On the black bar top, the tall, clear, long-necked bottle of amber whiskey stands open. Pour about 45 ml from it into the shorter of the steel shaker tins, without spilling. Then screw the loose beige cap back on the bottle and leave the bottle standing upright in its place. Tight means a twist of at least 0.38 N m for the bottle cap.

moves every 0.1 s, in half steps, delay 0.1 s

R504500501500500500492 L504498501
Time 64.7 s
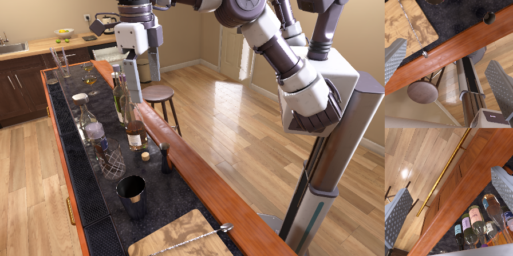C536 R540545454500600500478500402104e574503503 L471558368500600500522500598104e526517395

R504500501496502495500
R506498500490506488500
R504498501484510480500
R502498501478512475500 L503500503
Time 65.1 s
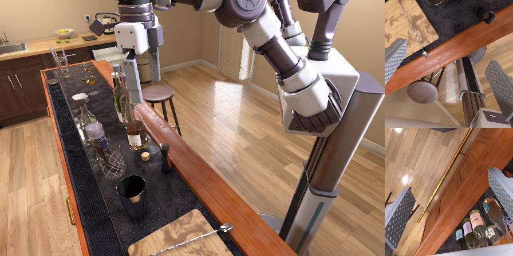C536 R540545454508600494474496403096e571505507 L471558368500600500522500598104e526517395

R499498504477514471500
R497498505477516471500
R495498505475516472500
R493496504475518472500
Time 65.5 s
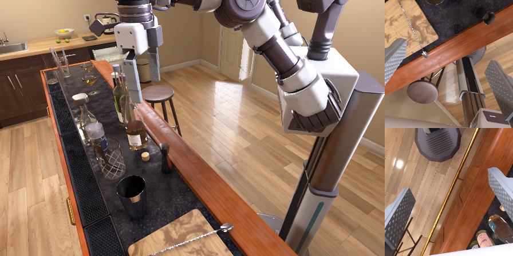C536 R539545455526594476462487408096e565512517 L471559368500600500522500598104e526517395

R490496507475518472500
R484496509476518474500
R480496512476518474500
R477496513476518474500
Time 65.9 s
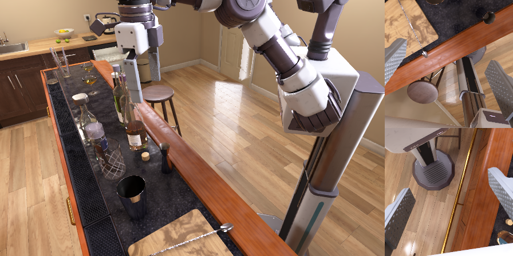C536 R535544457539581456448481417096e558522527 L471558368500600500522500598104e526517395

R475496513476520475500
R471496514476520475500
R469496515476522475500
R465498516476522475500
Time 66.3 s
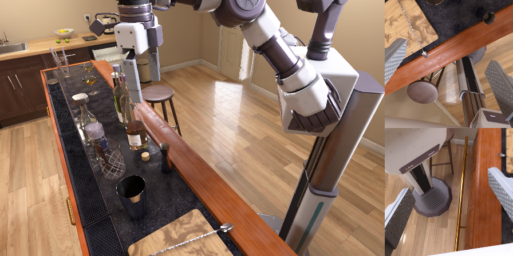C536 R528543460545564438433478429096e554533536 L471558368500600500522500598104e526517395

R461498517477524477500
R455500519478524479500
R452502520478526479500
R450504520478526481500
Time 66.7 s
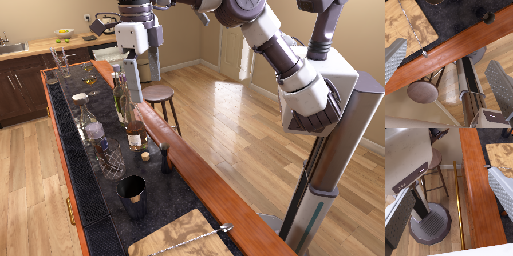C536 R519543464541545421418480446096e553543543 L471558368500600500522500598104e527517395

R447506519480528481500
R443510520481530483500
R441514519481530483500
R438516517481532485500
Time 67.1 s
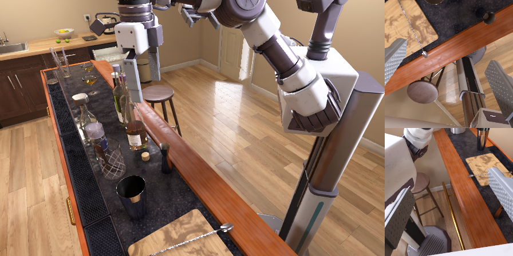C536 R506545469528528408407485467096e554550547 L471558368500600500522500598104e527517395

R436520516484532486500
R435524514486534487500
R434528510487536489500
R436532508489536491500
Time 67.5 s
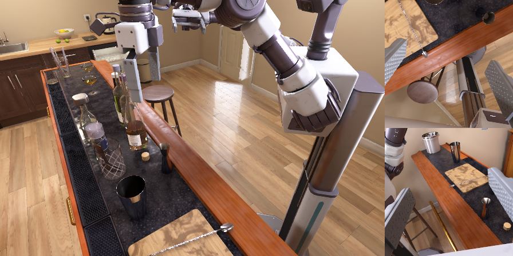C536 R490551472504515401400492495096e557551551 L471558368500600500522500598104e527517395

R437538503491536490500
R438542501492536492500
R439546497494536493500e507512510
R440552492496538495500e506518513
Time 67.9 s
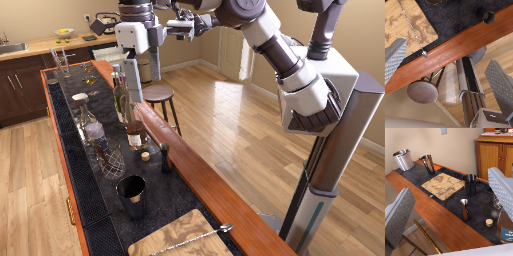C536 R478559473483510402401498517096e559552552 L471558368500600500522500598104e527517395

R444556487498538494500e503522512
R449560483499538496500e495518505
R454562478501536496500e489514499
R457566473501536496500e482522497
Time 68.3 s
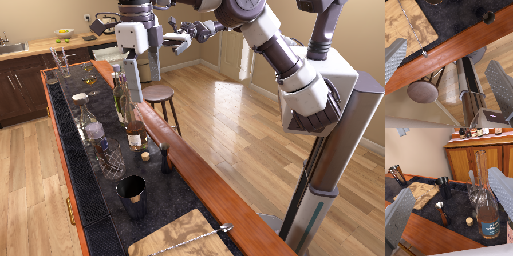C536 R467572470458509410409502542096e560555554 L471558368500600500522500598104e527517395

R461568465501534498500e475526493
R464570462504534499500e469524486
R469572457506536498500e462518477
R474576453505536496500e454520469
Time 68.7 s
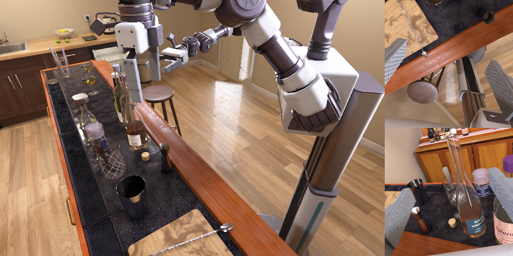C536 R458586464438512423422502563096e555559552 L471558368500600500522500598104e527517395

R478576450503534497500e445522461
R481576449504532499500
R485570454506530498500
R490556463504524499500
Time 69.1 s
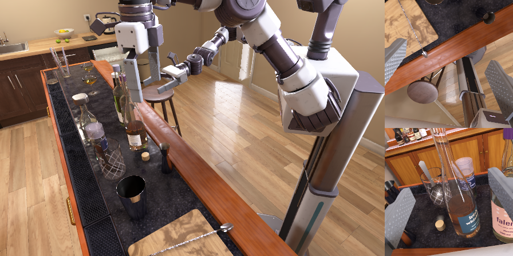C536 R454602454422516439439501579096e544564544 L471558368500600500522500598104e527517395

R497534476502516499500
R501514489
hold
hold
